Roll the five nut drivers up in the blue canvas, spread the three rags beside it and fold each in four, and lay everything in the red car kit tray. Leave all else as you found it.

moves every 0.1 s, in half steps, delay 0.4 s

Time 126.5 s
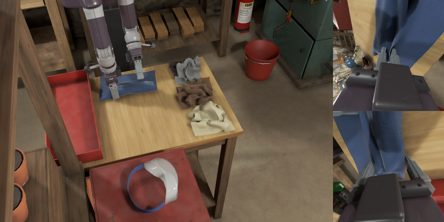C548 R433770519504600505525504403090e420646536 L462768536518569430483572567016e452659579

L498476512513500503506
L498476509516500503500
L499476504517500504510
L501480498522498505500
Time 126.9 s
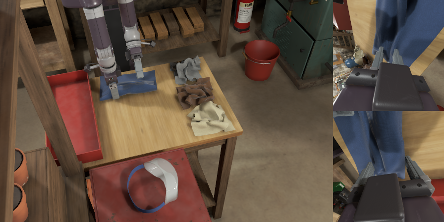C548 R433770519504600505525504403090e420646536 L461766537517571432482570569029e452656580

L501482493525498508510
L503482487528500508500
L504482483533500507510
L505482478535500508500
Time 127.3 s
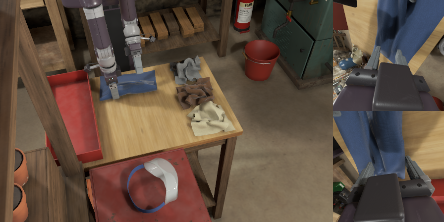C548 R433770519504600505525504403090e420646536 L461761539515579440481562576045e454647580

L502484479533500507510
L503486481530500507500
L501490483525500508500
L502494488513500503500
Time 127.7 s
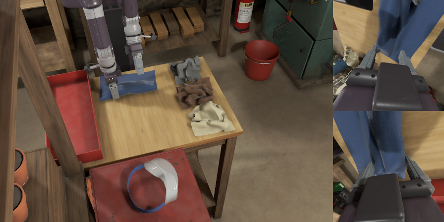C548 R433770519504600505525504403090e420646536 L462757536511590458478544587065e459638576

R500498503e498502499 L501496496504500501500e504500493
Le504504511
hold
Le501504511
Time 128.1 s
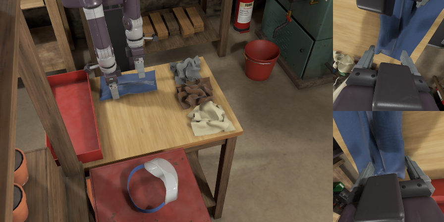C548 R433770519504600505525504403090e420646536 L462755532505598479476521595075e462632562

Le503506515
Le503508521
Le504510527
L499498504500500500510e505512531
